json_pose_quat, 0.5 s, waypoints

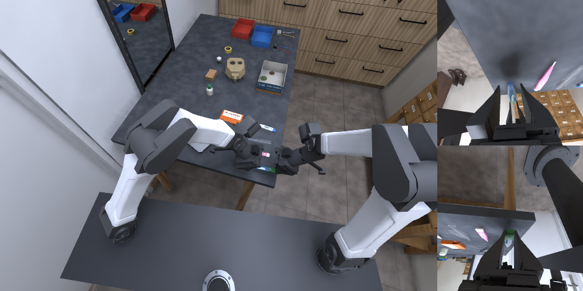R 352 -186 34, 3 59 -80, -99 11 5, 18. L 362 -63 31, -3 -58 -82, 99 -10 3, 41. Camera 21 9 731, 51 7 -86, 13 -99 0
{"right": {"position": [0.352, -0.186, 0.034], "rotation": [0.219, -0.628, 0.712, 0.225], "gripper": 0.018}, "left": {"position": [0.362, -0.063, 0.031], "rotation": [0.214, 0.709, 0.637, -0.215], "gripper": 0.041}}

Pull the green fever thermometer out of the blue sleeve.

{"right": {"gripper": 0.017}, "left": {"position": [0.362, -0.065, 0.029], "rotation": [0.215, 0.710, 0.636, -0.216], "gripper": 0.014}}
